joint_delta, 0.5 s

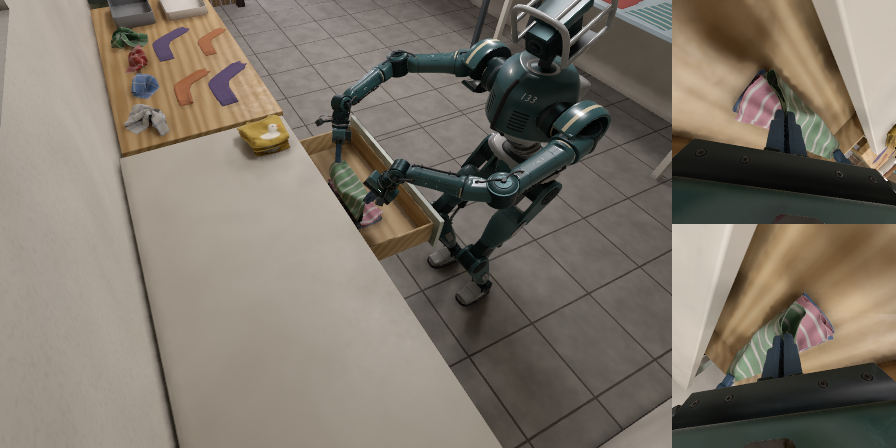R joints 71 50 -81 70 -80 60 -135, 591 -293 843, 25 40 -88, -47 -75 -47, 3. L joints 76 9 -89 63 81 -55 -94, 591 -55 843, 25 -40 -88, 47 -75 47, 3. Torso joints 367. Base. Camera 1133 765 1879, -29 -57 -77, -90 44 1

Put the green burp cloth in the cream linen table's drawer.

R481515475522511454494501 L481518474533482547525498 B500500500
